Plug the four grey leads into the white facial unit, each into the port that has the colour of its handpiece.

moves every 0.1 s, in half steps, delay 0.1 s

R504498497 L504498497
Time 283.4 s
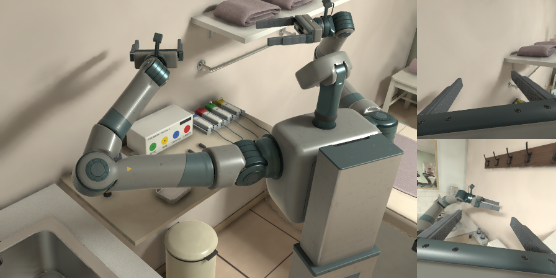C536 R552649604402508482482500598128e625711666 L469663612495509599600497505128e440693475

B500500506
B500500520
B500500538
B500500552
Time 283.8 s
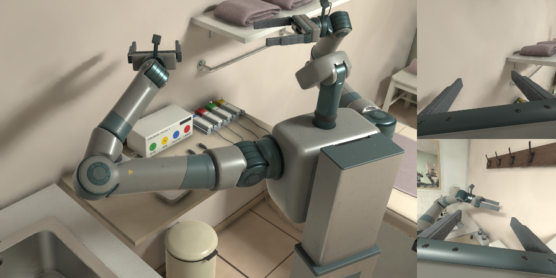C536 R549649602403508478478501598128e621711666 L465663607491509599600497509128e442694471

B500500558
B500500557
B500500547
B500500531
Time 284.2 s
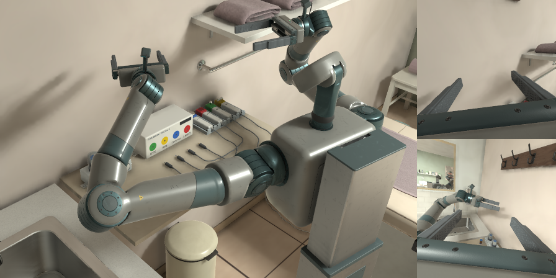C536 R537649593407508464464500593128e597711668 L454663585477509597597497524128e452694446

B500500513
hold
L504498502
hold
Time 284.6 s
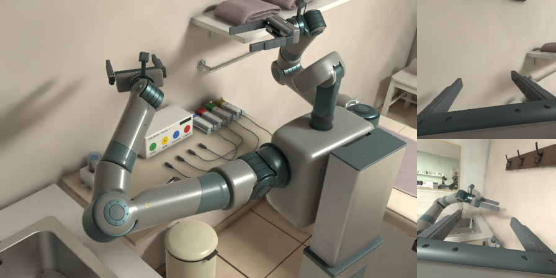C536 R534649590409508459459501591128e589711667 L451663577471509595596497529128e457693438

hold
hold
hold
hold
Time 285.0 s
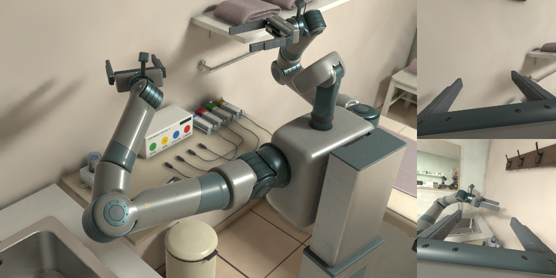C536 R534649589409508459459501591128e589711667 L450663577471509595596497529128e456694438

R502508505499504497497
R495518509499510493490
R489538517498520486500
R483554525497528480492
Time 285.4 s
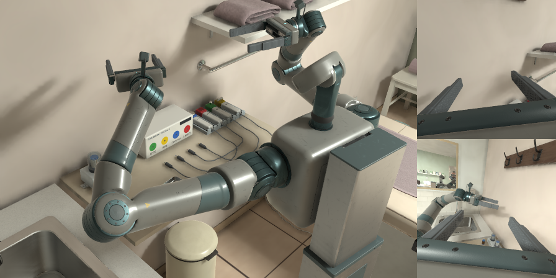C536 R533651590408510462462502592118e590711667 L451663577471509595596497529128e456693438

R481572533497534476500
R478584538496536473492
R478592538496536473500
R478596538495538470491e520484510
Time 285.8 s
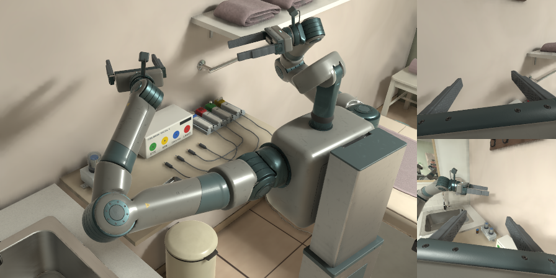C536 R529663596405522479480508598102e593708669 L451663577471509595596497529128e456694438

R479600536495538470500e534468513
R481606537495538470492e538464513
R483612538497538471500e540462514
R483618538497538471492e532458507
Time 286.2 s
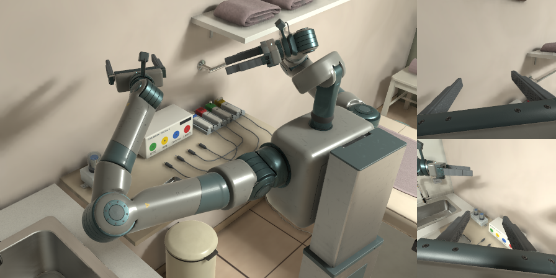C536 R525680602407537499504512599085e597704670 L451663577471509595596497529128e456693438

R483622538497538471500e527454505
R483626538495538470492e513460500
R484632537495538470500e500464496
R486636536495538470492e492466494
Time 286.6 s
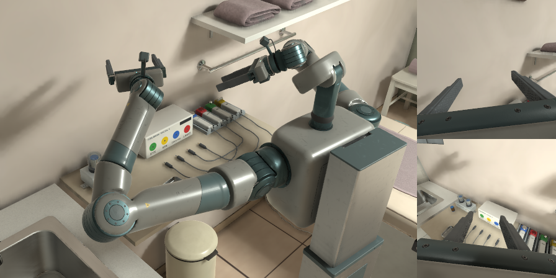C536 R521701608416552517527512595069e601697671 L451663577471509595596497529128e456693438

R487640534496536473500e482468486
R490640533496536473493e470482485
R488640532496534473500e459492479
R491640531496534473494e454506481
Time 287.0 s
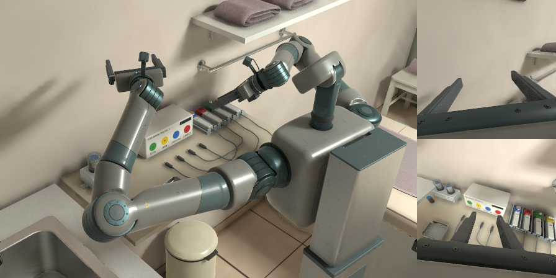C536 R518724614431565532549508587054e599692670 L451663577471509595596497529128e456693438

R490642529496534473500e451508482
R491640527497532476496e449516481
R493632523497524483500e458536485
R493620519497516487500e470558493
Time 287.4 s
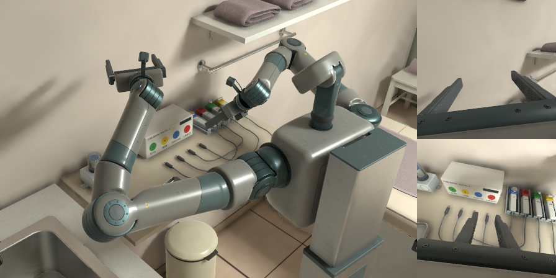C536 R515748619448574542565502576044e591693666 L450663577471509595596497529128e456693438

R495596513e486560502
R497568510e493546501
R500538504e497530501
R500518500500500500497e497518501
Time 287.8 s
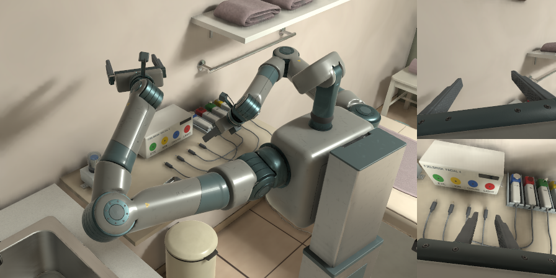C536 R514763622454577544569500573044e587701665 L451663577471509595596497529128e457693438

R501504498500500500497e499510502
Re498504499
hold
hold
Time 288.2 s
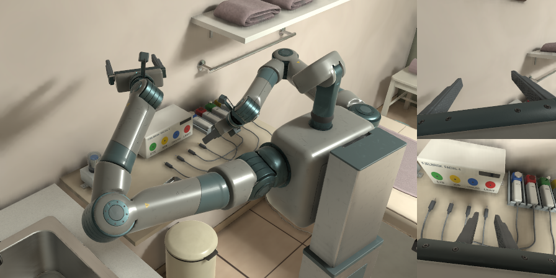C536 R514765621454577544569500573041e586704665 L450663577471509595596497529128e456693438

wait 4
R504496500
hold
hold
R504498500
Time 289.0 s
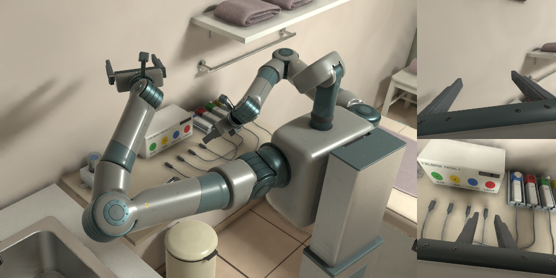C536 R514765621454577544569500573041e586703665 L451663577471509595596497529128e456693438

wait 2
R498506504500500500497
R490516511502500501488
R478534520
R473546527499502502500
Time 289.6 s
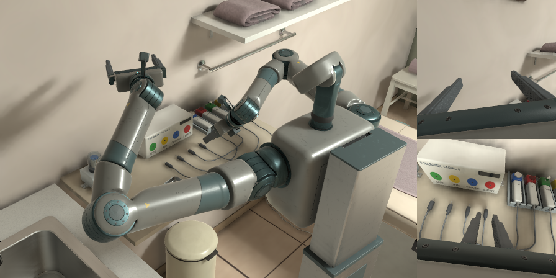C536 R513766623454577545569499573029e587704666 L451663577471509595596497529128e456693438

R474548525499502502500e500534500
R481544520e500530500
R490536511e496522498
R495528504499500502497
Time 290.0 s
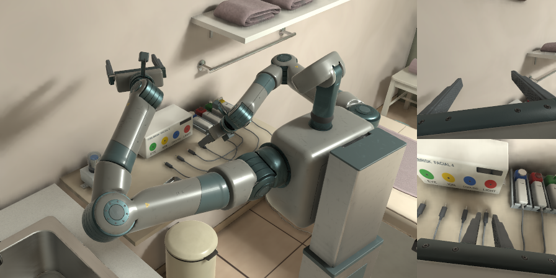C536 R509774627454577545570500572029e587709666 L450663577471509595596497529128e456693438

R499518502500500500497
hold
hold
hold
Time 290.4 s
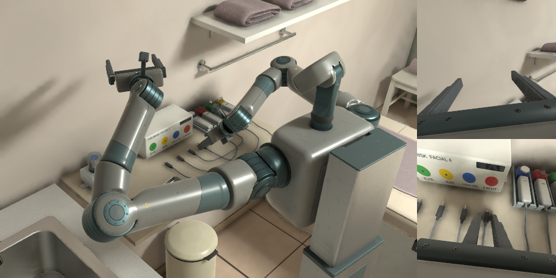C536 R508777627454577545570500572026e587712666 L451663577471509595596497529128e456693438

R503498499500500500474
hold
hold
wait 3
R502484501
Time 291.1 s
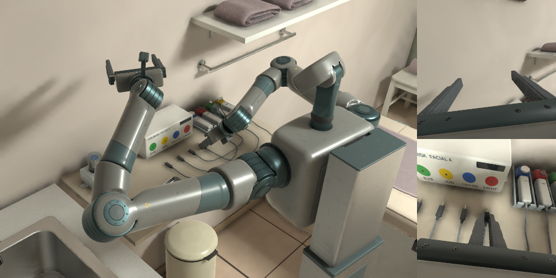C536 R508777627454577545570500572012e587712666 L451663577471509595596497529128e456693438

R496468500
R477456493
R456452480
R431462460
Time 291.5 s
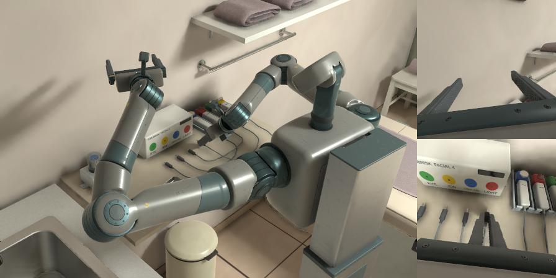C536 R506773627454577545570500572012e586710665 L451663577471509595596497529128e456693438

R411474446e415488443
R400486436501498503500e407494432
R402488436e412498430
R420492446e433498443
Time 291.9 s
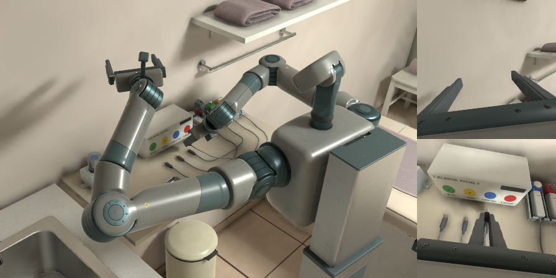C536 R491769618454577545570499572012e574707657 L450663577471509595596497529128e456693438

R444492460
R469494477
hold
hold
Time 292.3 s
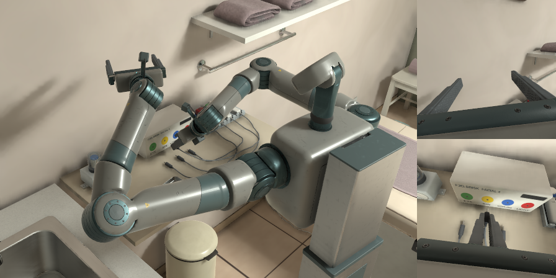C536 R481768612453576545569500572012e564706649 L451663577471509595596497529128e457693438

hold
hold
R490498511500502500500
R478498520
R472498528
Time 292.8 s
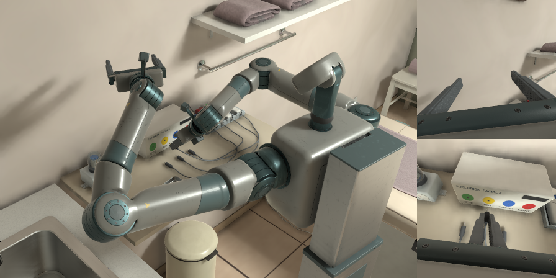C536 R480768612453576545569500572012e564706649 L451663577471509595596497529128e457693438

R473498527
R477498527
R478498525
R478498525
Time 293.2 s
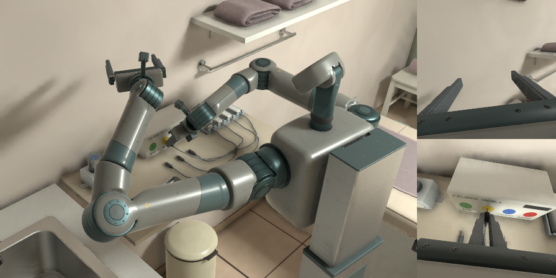C536 R475768616454577545570500572012e564707649 L450663577471509595596497529128e457693438

R477498524
R480498521
hold
hold
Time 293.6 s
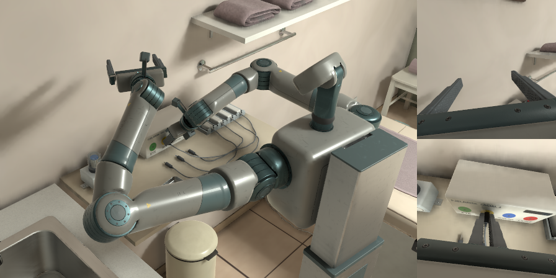C536 R474768618455578544570500572012e564707649 L451663577471509595596497529128e457693438

hold
R495498506
R502498501
R503498499
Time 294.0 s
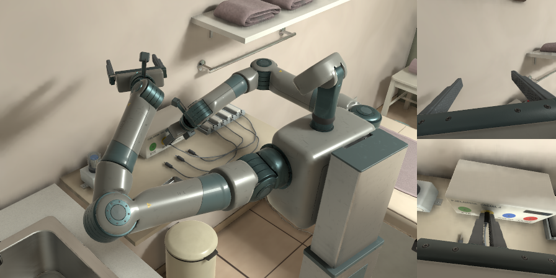C536 R474768618455578544570500572012e564707649 L451663577471509595596497529128e457693438

R503498499
R503498499
hold
hold
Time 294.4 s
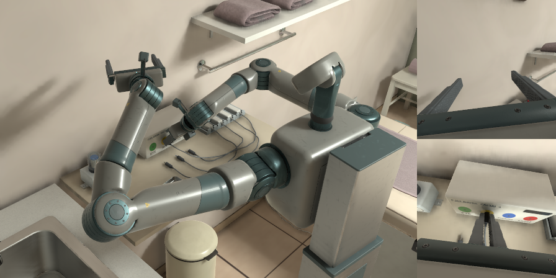C536 R474768618454577545570500572012e564707649 L450663577471509595596497529128e457693438

hold
R503498499500500500516
hold
hold
hold
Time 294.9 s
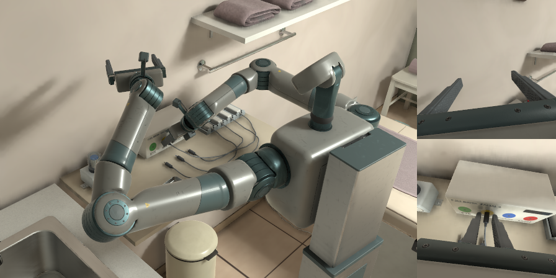C536 R474768618454577545570500572028e564707649 L450663577471509595596497529128e457693438

R506492496
R511480492
R523466485
R541452476
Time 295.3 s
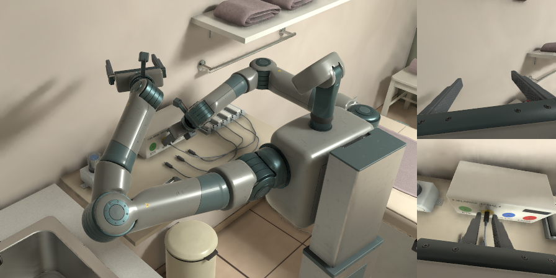C536 R474767617454577545570500572028e564707649 L450663577471509595596497529128e457693438

R568458472
R594480474e527480523
R610504478500498500500
R615518482
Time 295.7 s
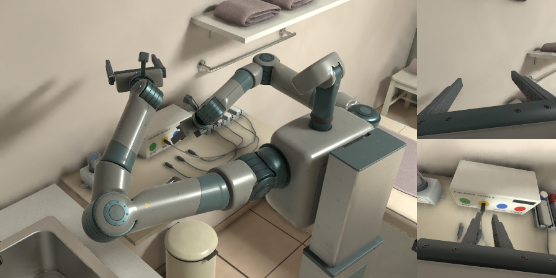C536 R485761613454576545570500572028e566703651 L451663577471509595596497529128e457693438

R602522485
R580518489
R553512493499500497500
R529506497
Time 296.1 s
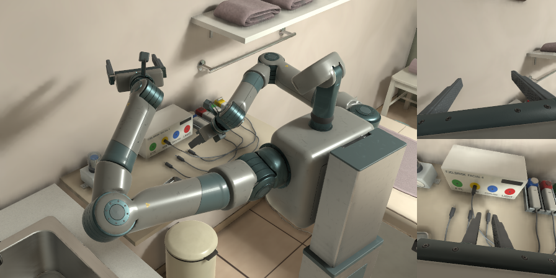C536 R501764611453576544569500573028e572704656 L451663577471509595596497529128e457693438

hold
hold
hold
R498506504
R491516509
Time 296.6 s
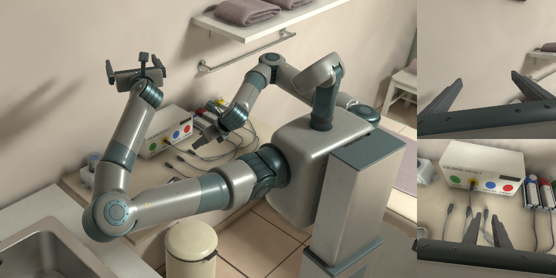C536 R503765611454577544569500573028e573704656 L450663577471509595596497529128e457693438

R481532520
R475544527
R477546527
R484542519e503526504
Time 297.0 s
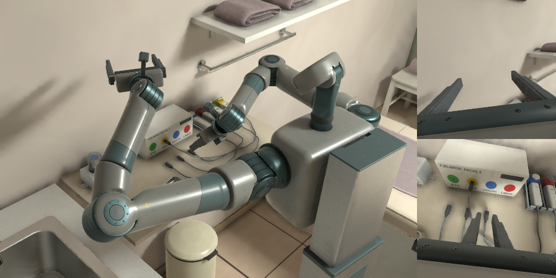C536 R501768613454577544569500572028e573708657 L451663577471509595596497529128e457693438

R492536512e502520501
R497528505
R501518503
R502508501
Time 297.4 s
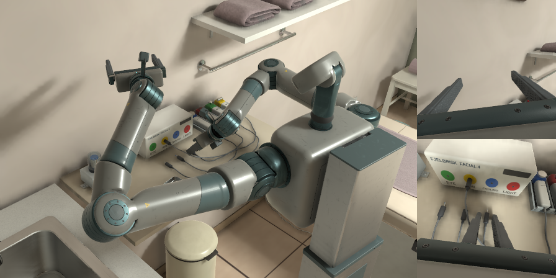C536 R498776616454577544569500572028e573711657 L450663577471509595596497529128e456693438

hold
hold
R503498499500502500472
hold
hold
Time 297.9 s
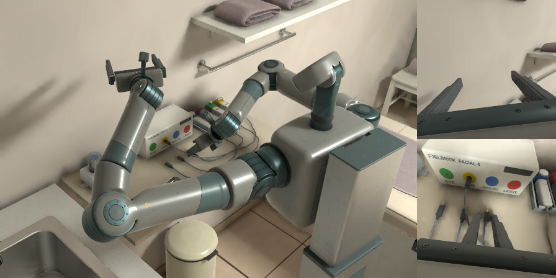C536 R497777616454577544569500572028e574712657 L451663577471509595596497529128e456693438

hold
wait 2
R505494512
R509490527
R512484542
